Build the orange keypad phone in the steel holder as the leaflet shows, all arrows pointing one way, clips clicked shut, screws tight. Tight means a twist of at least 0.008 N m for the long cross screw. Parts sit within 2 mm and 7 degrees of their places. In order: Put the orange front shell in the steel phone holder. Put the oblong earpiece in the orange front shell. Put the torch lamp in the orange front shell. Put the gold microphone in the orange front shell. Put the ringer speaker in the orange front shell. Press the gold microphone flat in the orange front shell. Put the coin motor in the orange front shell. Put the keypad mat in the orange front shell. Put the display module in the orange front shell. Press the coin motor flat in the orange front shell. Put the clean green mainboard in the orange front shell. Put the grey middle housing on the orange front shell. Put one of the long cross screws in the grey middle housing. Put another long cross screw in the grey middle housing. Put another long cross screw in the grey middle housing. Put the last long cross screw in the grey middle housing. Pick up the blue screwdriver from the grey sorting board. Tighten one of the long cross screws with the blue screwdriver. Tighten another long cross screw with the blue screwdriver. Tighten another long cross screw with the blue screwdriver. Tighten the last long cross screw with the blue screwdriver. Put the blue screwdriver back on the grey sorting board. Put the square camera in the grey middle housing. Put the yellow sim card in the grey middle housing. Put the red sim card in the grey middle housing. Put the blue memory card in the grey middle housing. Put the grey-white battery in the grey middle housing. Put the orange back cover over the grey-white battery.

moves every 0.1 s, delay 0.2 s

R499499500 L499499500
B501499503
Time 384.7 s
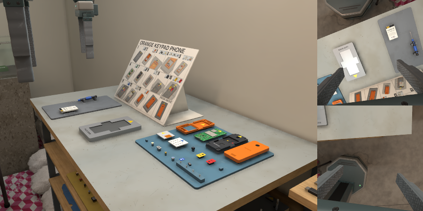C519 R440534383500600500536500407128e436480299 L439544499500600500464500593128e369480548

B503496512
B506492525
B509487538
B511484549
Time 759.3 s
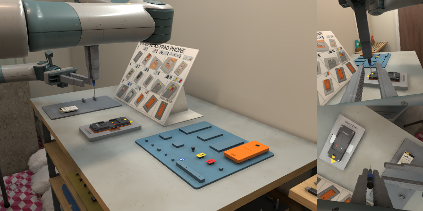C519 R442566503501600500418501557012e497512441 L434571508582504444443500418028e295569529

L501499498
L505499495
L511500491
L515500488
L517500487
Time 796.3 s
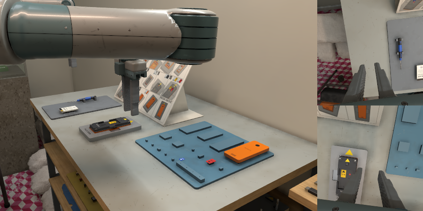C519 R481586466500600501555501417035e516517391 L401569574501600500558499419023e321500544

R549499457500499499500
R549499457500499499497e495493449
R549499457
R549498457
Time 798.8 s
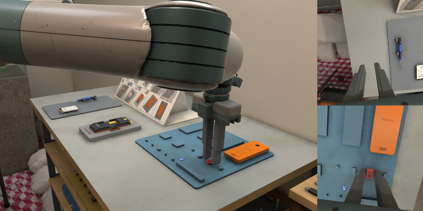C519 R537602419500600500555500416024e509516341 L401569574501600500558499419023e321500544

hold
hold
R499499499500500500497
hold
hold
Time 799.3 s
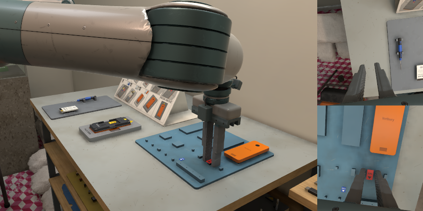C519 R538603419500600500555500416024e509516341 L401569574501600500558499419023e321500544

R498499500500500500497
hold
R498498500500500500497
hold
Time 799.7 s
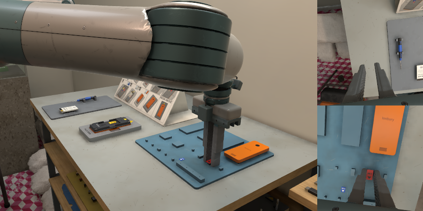C519 R537603419500600500555500416018e509516341 L401569574501600500558499419023e321500544

R499498500500500500497
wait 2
R499499500500500500496
R499499499500500499509
hold
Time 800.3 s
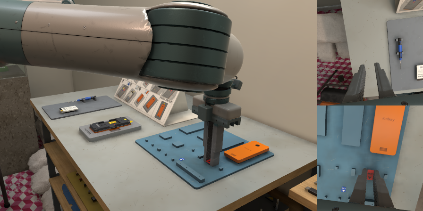C519 R537603419500600500555500416014e509516341 L401569574501600500558499419023e321500544

hold
hold
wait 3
R498487501500502500500
R496475502500505500500
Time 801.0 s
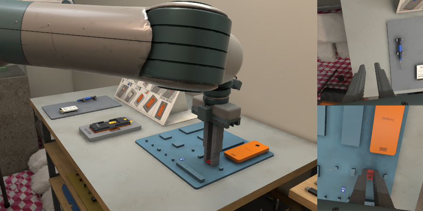C519 R538603419500600500555500416015e509516341 L401569574501600500558499419023e321500544

R490463507500515500500
R483459512500525500500
R475464519500535500500
R469474523500540501500
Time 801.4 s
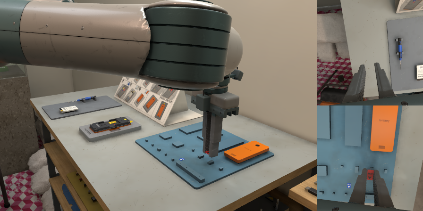C519 R536595420500600500545500411015e509515340 L401569574501600500558499419023e321500544

R465485527500543501500
R463492528500544501500e509499523
R461496529500545500500e509499525
R461498528500545500500
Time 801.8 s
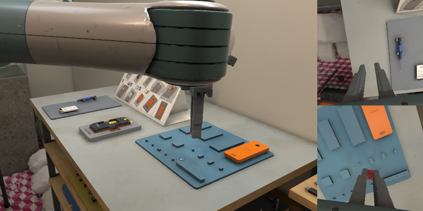C519 R524586430500600500492500400015e511514346 L401569574501600500558499419023e321500544

R461499529500545500500
R461499529501544500500
R461499529501544500500
R461499529501544500500
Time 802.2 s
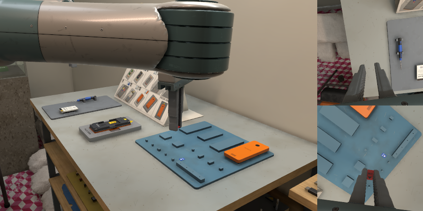C519 R511586440500600500442500419015e514515355 L401569574501600500558499419023e321500544

R462498529501545501500e506500538
R462498529500545501500e505502541
R461498529500545500500e504503543
R461499529500545500500e503504543
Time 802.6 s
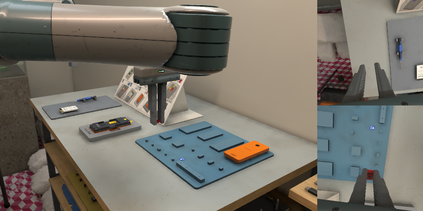C519 R499586449500600500411500454015e516516364 L401569574501600500558499419023e321500544

R461499529501545500500e501502544
R461499529501544500500
R461499529501544500500
R462499529500544500500
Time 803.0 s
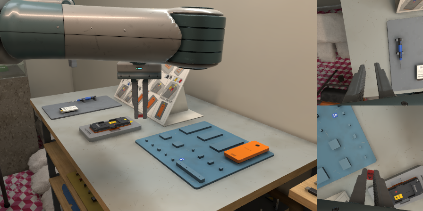C519 R484586461500600500401500514015e517516382 L401569574500600500558499419023e321500544

R462501529500545501500
R462504528500544501500
R464512527501539500500
R468519523501531500500
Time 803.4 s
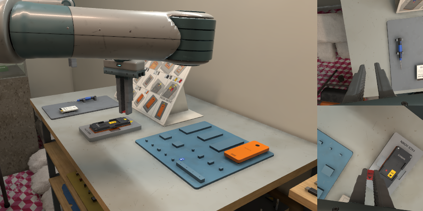C519 R471587471500600500422500563015e515519398 L401569574501600500558499419023e321500544

R478524516501520500500e492513527
R488524507500511500500
R496516502
hold
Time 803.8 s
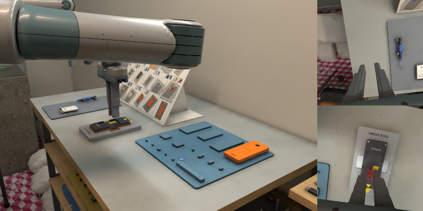C519 R463594478500600500443500582015e512523408 L401569575501600500558499419023e321500544

hold
hold
R499501499
R499504499
R499505499
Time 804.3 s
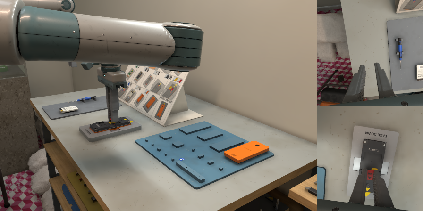C519 R462596478500600500444500583015e512524409 L401569574501600500558499419023e321500544

R499504499
R499503500
R499502500
hold
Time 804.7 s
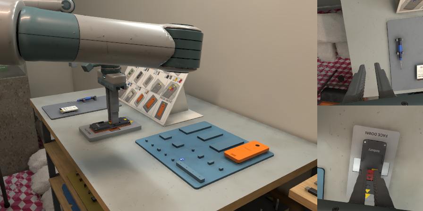C519 R462598478500600500444500583015e512525409 L401569574501600500558499419023e321500544

hold
hold
R498499499
hold
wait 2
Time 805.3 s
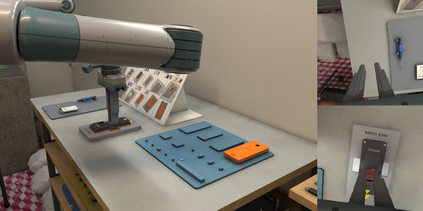C519 R462599478500600500444500583015e512525409 L401569574501600500558499419023e321500544

R499499499500500500510
R499499499500500500504
hold
R499496499
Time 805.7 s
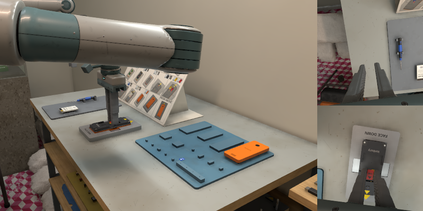C519 R462599478500600500444500583021e512525409 L401569574501600500558499419023e321500544

R499493500
R499490500
R499490499
R499493499
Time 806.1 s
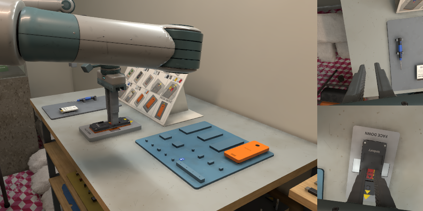C519 R462598478500600500444500583019e512525409 L401569574501600500558499419023e321500544

R500496499
hold
hold
hold
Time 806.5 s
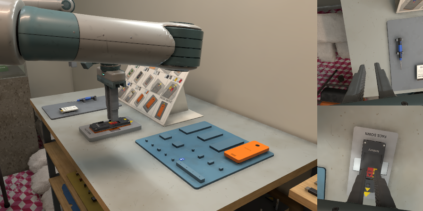C519 R462596478500600500444500583019e512524409 L401569574501600500558499419023e321500544

R499499497500500500519
R500500495500500500523
R500500494
R501500494
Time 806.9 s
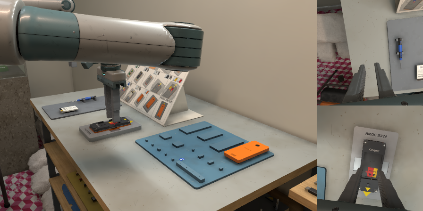C519 R462596477500600500444500583042e512524408 L401569574501600500558499419023e321500544

R501500494
R500500494
R500503496
R499505498
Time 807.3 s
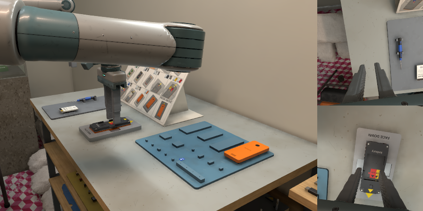C519 R463596475500600500444500583042e513524406 L401569574501600500558499419023e321500544

R499507499
R499506500
R499504500
R499503499
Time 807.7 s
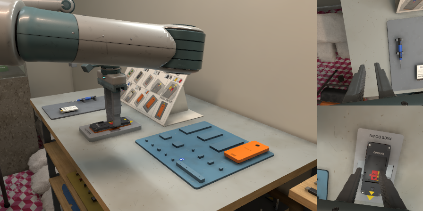C519 R463598475500600500444500583042e513525406 L401569574501600500558499419023e321500544

hold
R499500499
hold
hold
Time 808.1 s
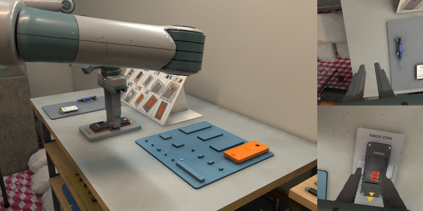C519 R463599475500600500444500583042e513526406 L401569574501600500558499419023e321500544

hold
R500499499
R501498497
R501498496
R502499495
R502499495
R502499495
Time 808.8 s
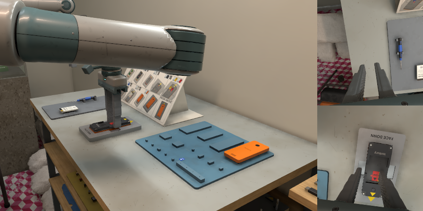C519 R464599474500600500444500583042e513526405 L401569574501600500558499419023e321500544

R502499496
R501499497
hold
R499497499
